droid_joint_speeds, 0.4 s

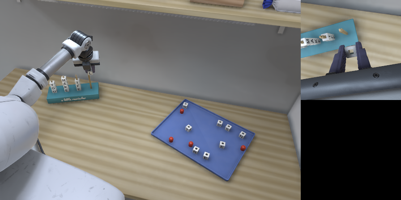R joints -63 99 80 73 99 84 -40, 860 307 191, 35 19 -92, 48 -87 0, 21. Torso joints 570. Base. Camera 91 -289 867, 69 26 -68, 36 -93 2

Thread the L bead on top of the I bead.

[0.03, -0.05, 0.04, -0.48, 0.01, -0.10, 0.39, 1.00, 0.000, 0.000, 0.000, 0.000]
